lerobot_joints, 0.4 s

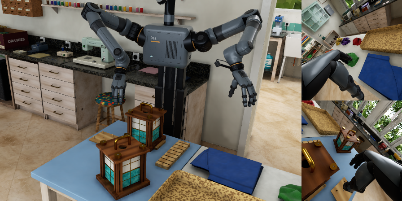R joints 111 69 -121 125 -126 42 -93, 475 -125 249, -1 1 -100, 99 17 -1, 58, tips 17 10 123, 27 84 125, 6 84 124, -13 40 67. L joints 37 124 -50 116 -101 52 -110, 452 475 339, -1 0 -100, -71 -70 1, 96, tips 17 13 122, 29 -106 123, 6 -107 125, -18 -107 121. Torso joints 781. Base. Camera 1789 485 824, -88 -29 -37, -33 94 3
{"right_j1.pos": 111.4, "right_j2.pos": 69.2, "right_j3.pos": -121.1, "right_j4.pos": 124.5, "right_j5.pos": -125.5, "right_j6.pos": 42.4, "right_j7.pos": -92.9, "right_grip.pos": 60, "right_thumb_x.pos": 16.9, "right_thumb_y.pos": 10.0, "right_thumb_z.pos": 123.5, "right_index_x.pos": 27.0, "right_index_y.pos": 84.2, "right_index_z.pos": 124.5, "right_middle_x.pos": 5.6, "right_middle_y.pos": 84.0, "right_middle_z.pos": 124.1, "right_ring_x.pos": -13.1, "right_ring_y.pos": 40.2, "right_ring_z.pos": 66.7, "left_j1.pos": 37.0, "left_j2.pos": 124.3, "left_j3.pos": -50.4, "left_j4.pos": 115.5, "left_j5.pos": -101.1, "left_j6.pos": 52.1, "left_j7.pos": -110.5, "left_grip.pos": 100, "left_thumb_x.pos": 16.9, "left_thumb_y.pos": 12.7, "left_thumb_z.pos": 122.0, "left_index_x.pos": 29.1, "left_index_y.pos": -106.0, "left_index_z.pos": 123.5, "left_middle_x.pos": 5.6, "left_middle_y.pos": -106.9, "left_middle_z.pos": 124.6, "left_ring_x.pos": -18.0, "left_ring_y.pos": -107.0, "left_ring_z.pos": 121.0, "t1.pos": 781.2, "forward.pos": 0.0, "left.pos": 0.0, "turn_left.pos": 0.0}

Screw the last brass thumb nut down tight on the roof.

{"right_j1.pos": 113.3, "right_j2.pos": 91.9, "right_j3.pos": -123.8, "right_j4.pos": 127.0, "right_j5.pos": -114.2, "right_j6.pos": 39.1, "right_j7.pos": -120.5, "right_grip.pos": 62, "right_thumb_x.pos": 16.9, "right_thumb_y.pos": 8.7, "right_thumb_z.pos": 123.4, "right_index_x.pos": 26.9, "right_index_y.pos": 85.1, "right_index_z.pos": 124.5, "right_middle_x.pos": 5.6, "right_middle_y.pos": 84.9, "right_middle_z.pos": 124.1, "right_ring_x.pos": -13.1, "right_ring_y.pos": 40.2, "right_ring_z.pos": 66.9, "left_j1.pos": 37.0, "left_j2.pos": 124.3, "left_j3.pos": -50.4, "left_j4.pos": 115.4, "left_j5.pos": -101.0, "left_j6.pos": 52.1, "left_j7.pos": -110.6, "left_grip.pos": 100, "left_thumb_x.pos": 16.8, "left_thumb_y.pos": 12.6, "left_thumb_z.pos": 122.0, "left_index_x.pos": 29.1, "left_index_y.pos": -105.9, "left_index_z.pos": 123.5, "left_middle_x.pos": 5.6, "left_middle_y.pos": -106.9, "left_middle_z.pos": 124.6, "left_ring_x.pos": -18.0, "left_ring_y.pos": -107.0, "left_ring_z.pos": 121.0, "t1.pos": 780.2, "forward.pos": 0.0, "left.pos": 0.0, "turn_left.pos": 0.0}
